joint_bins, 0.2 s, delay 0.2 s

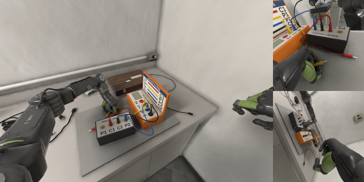R joints 47 46 2 132 -90 94 161, 386 -198 1191, 48 12 -87, 25 93 27, 14, tips 17 27 106, 17 68 108, 6 44 74, -10 40 66, -21 39 60. L joints 71 47 -81 53 121 -99 -80, 449 328 908, -42 3 -91, 5 100 1, 2, tips 18 -34 106, 19 -58 107, 7 -44 67, -10 -42 60, -22 -41 54. Torso joints 458. Base. Camera 104 28 1438, 74 26 -63, 33 -94 0

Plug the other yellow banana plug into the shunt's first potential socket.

128 128 128 128 128 128 128 37 128 128 128 128 128 128 128 128 128 128 128 128 128 128 128 129 130 129 131 129 128 130 0 129 123 126 129 133 126 128 128 129 128 128 128 128 128 128 128 128 128 128
